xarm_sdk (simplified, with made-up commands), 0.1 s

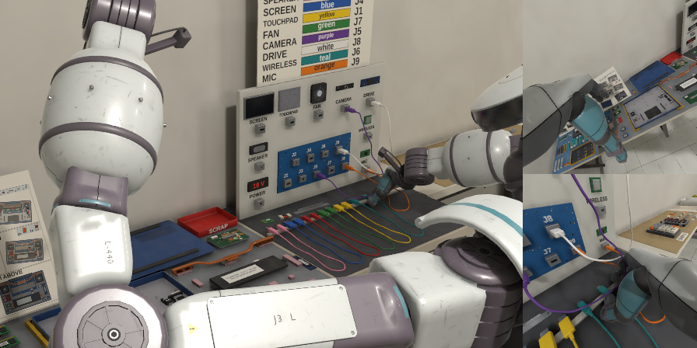R 943 -547 5, 50 28 -82, 50 -87 1, 18, tips 24 32 132, 25 88 136, 9 54 90. L 610 461 482, 0 0 -100, -100 0 0, 119, tips 21 14 152, 30 -130 154, 6 -130 154. Base. Camera -397 959 887, 72 -58 -38, -63 -78 1
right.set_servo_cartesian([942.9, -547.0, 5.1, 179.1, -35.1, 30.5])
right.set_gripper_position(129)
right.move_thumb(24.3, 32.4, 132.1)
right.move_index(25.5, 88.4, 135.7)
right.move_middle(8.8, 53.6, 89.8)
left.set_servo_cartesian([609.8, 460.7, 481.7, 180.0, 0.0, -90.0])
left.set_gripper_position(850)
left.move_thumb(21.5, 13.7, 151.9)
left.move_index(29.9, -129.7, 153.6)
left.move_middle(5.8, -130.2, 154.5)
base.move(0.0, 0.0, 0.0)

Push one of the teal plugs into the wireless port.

right.set_servo_cartesian([943.6, -537.4, 7.2, 179.2, -35.1, 25.6])
right.set_gripper_position(68)
right.move_thumb(25.3, 37.0, 131.5)
right.move_index(26.3, 79.4, 132.2)
right.move_middle(8.8, 53.6, 85.8)
left.set_servo_cartesian([608.9, 460.7, 482.2, 180.0, 0.0, -90.0])
base.move(-0.1, 0.0, 0.0)
